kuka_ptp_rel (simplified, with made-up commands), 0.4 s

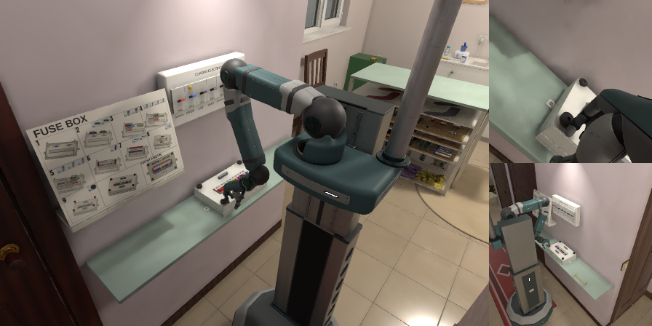R joints 92 77 130 -67 -1, 47 -331 80, 0 -5 -100, -2 -100 5, 19, tips 15 21 124, 15 67 125, 6 44 74. Torso joints 888. Base. Camera 754 339 936, -63 -54 -56, -66 75 3

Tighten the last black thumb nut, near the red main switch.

PTP_REL {A1 -2.30, A2 0.07, A3 -0.14, A4 -0.14, A5 -0.22}
GRIP(20.2)
SET_index({index_x 0.6, index_y 2.7, index_z 0.6})
